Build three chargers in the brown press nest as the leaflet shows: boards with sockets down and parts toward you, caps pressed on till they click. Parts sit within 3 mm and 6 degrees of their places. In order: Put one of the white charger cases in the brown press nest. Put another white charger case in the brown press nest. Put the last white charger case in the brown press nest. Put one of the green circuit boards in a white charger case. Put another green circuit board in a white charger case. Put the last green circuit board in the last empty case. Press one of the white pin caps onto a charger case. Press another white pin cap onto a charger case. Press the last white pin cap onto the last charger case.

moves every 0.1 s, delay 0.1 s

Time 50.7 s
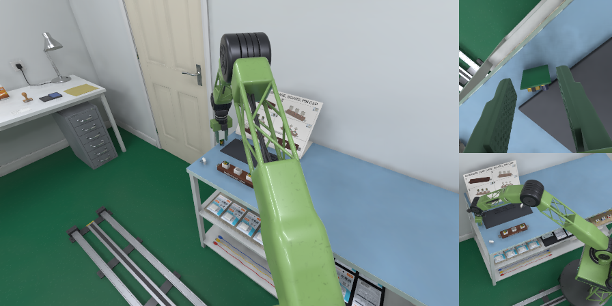C539 R489671492500600500590500544036e511535404 E491539

hold
hold
R500500500500500500493
R500500500500500500504
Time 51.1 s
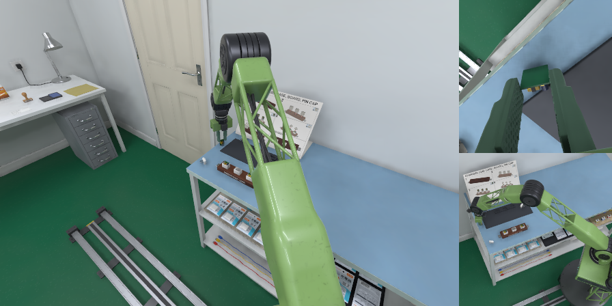C539 R489671492500600500590500544028e511535404 E491539

hold
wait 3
R500493500
R501485499500501500500
R504479489500508500500
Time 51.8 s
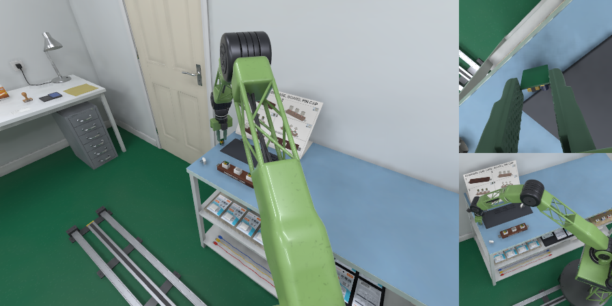C539 R489669492500600500590500544028e511535404 E491539

R508479477500516500500
R514480462500522500500
R518484450499525501500
R520488444499526501500
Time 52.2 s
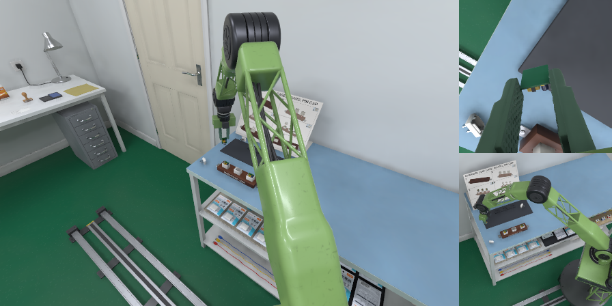C539 R494661479500600501598500519028e514523396 E491539

R520491443499525500500
R520494443499525500500
R521496442499525500500
R521498442499526500500
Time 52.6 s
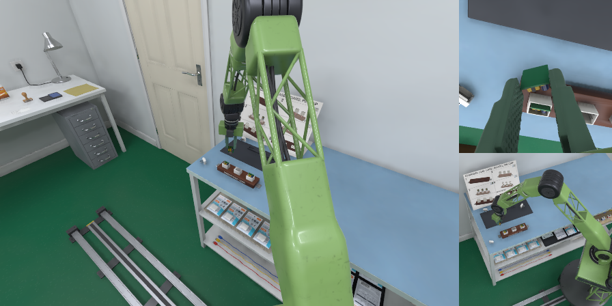C539 R505657451499600501597501475028e521504379 E491539

R520501445499526500500
R515504458499523500500
R510507473499518500500
R504507487499510499500
